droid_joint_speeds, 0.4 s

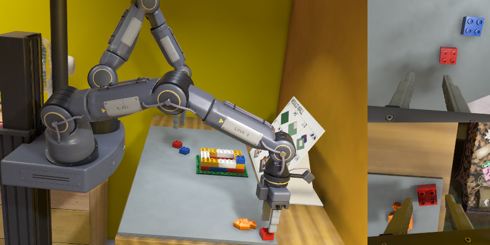R joints 6 70 -6 40 -15 68 -16, 666 -287 62, -1 0 -100, 22 -98 0, 48. L joints 11 22 -19 119 -21 32 -39, 349 365 100, 0 0 -100, -47 -88 0, 41. Torso joints 548. Base. Camera 475 -1299 666, -6 95 -32, 99 9 7

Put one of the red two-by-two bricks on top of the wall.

[0.00, 0.01, 0.00, -0.01, 0.00, 0.00, 0.00, 0.57, 0.00, 0.00, 0.00, 0.00, 0.00, 0.00, 0.00, 0.63, 0.000, 0.000, 0.000, 0.000]
